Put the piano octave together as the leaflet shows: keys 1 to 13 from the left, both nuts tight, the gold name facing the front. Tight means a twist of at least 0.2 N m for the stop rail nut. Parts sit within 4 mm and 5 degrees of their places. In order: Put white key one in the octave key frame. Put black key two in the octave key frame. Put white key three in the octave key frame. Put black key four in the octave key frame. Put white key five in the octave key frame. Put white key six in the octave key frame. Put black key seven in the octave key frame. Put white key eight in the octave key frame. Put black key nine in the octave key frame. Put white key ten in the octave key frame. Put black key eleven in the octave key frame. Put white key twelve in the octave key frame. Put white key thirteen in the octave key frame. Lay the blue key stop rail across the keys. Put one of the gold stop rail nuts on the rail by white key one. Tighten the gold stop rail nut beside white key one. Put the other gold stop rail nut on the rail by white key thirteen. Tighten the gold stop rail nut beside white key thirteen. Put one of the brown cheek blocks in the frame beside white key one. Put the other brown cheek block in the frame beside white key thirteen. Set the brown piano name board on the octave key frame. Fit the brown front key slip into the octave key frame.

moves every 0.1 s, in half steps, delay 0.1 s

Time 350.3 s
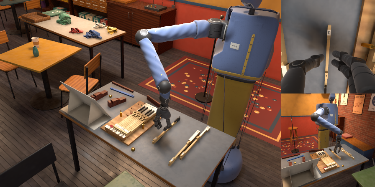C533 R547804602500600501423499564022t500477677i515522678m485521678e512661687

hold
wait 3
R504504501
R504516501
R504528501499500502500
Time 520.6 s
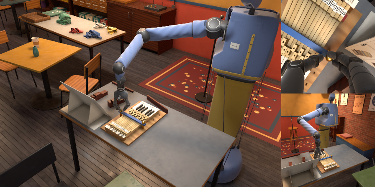C533 R469800654500600499401500517020t500473677i515507670m485524678e513680748

R502506507503496500500t500502500i500523507
R504496501500476500500i500499500m500498500
R504494501500450500500i500490498
R503494503500426500500m500499500e498494493
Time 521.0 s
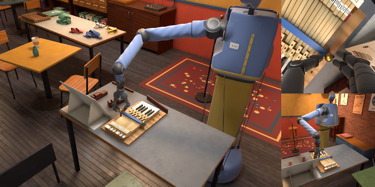C533 R468801655500600500400500504032t500474677i515532680m485525678e513681748

R503496503499414502500i500494499
R503496503499418502500
R502498504500428500500
R500498503500456500500
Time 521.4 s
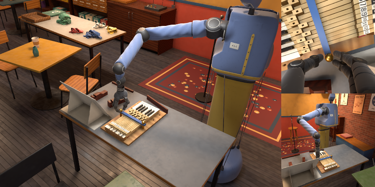C533 R468801655499600499416499445027t500474677i515524678m485524678e513679748

R502496501502484501500t500503500i500497500m500497500
Rt500505500i500495500m500495500
Rt500505500i500494500m500495500
Rt500505500i500494500m500495500
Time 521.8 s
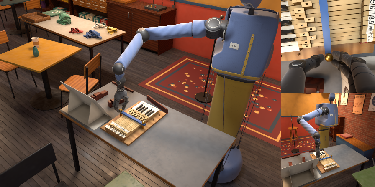C533 R468801655499600500425499434020t500478677i515521678m485521678e513679748

Rt500501500i500499500m500494500
Rt500508497i500493498m500494498
Rt500519492i500485494m500487494
Rt500523489i500482492m500484492
Rt500519492i500484494m500488495
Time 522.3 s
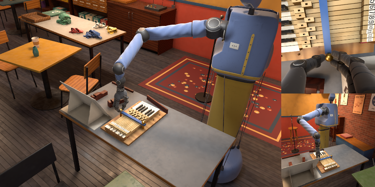C533 R468801655499600500424499435014t500481676i515518678m485517678e513679748

R503496500500512500500i500485494
R503496500500528500500t500518492
R503496500500540500500t500519491i500484493m500488495
R504496498500548500500t500522489i500482492m500485494
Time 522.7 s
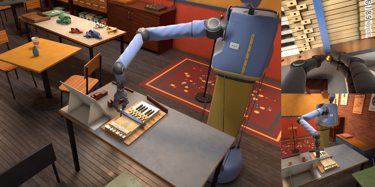C533 R468801655499600500418500443014t500481676i515518678m485516677e513679748

R504496498500552500500t500525488i500480492m500483493
R503496500500552500500t500525488m500480492
R502496501500552500500e501504496
R500496503499552502500i500484493m500477491
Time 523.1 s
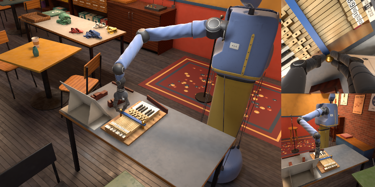C533 R469801654500600500402500481013t500482676i515514677m485520678e513680747

R502496504500548500500
R502496507500540500500i500488495m500475490
R502496507500526500500
R503496508500510500500
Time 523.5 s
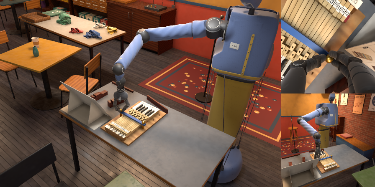C533 R468801654500600500401500513011t500482676i515511676m485521678e513681747

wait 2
Rt500515493i500494497m500484494
Rt500503499i500499499m500497499
R502496510t500499500i500501500m500501500
Rt500497500i500502500m500502500
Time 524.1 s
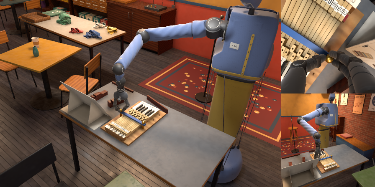C533 R468801654500600499401500515013t500481676i515512677m485522679e513681747

Rt500497500i500502500m500503500
Rt500495500i500507500m500505500
Rt500494500i500510500m500502500
Ri500510500
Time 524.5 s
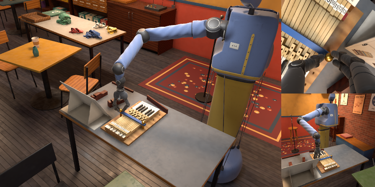C533 R468801655500600500401500516024t500476676i515520678m485526679e513681748

Rt500498500
Ri500502500
Ri500499500
hold
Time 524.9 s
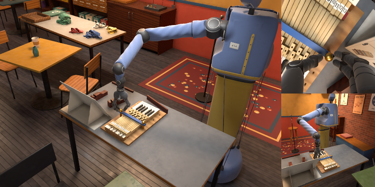C533 R468801655500600500401500516031t500473676i515527678m485526679e513681748

hold
R503482500t500493501i500507501m500507500
R503468503500498500500t500488501i500512501m500512500
R498466514500484500500t500490500i500510500
R495474527500466500500
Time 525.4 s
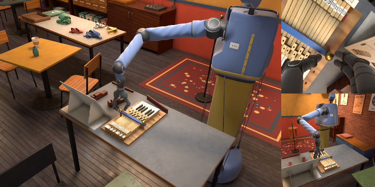C533 R468798655500600500401500515043t500467677i515532678m485532679e513679748

R490486539500446500500
R486496549500430500500t500499500i500501500
R484500558500424500500m500500499
R484502558500420500500
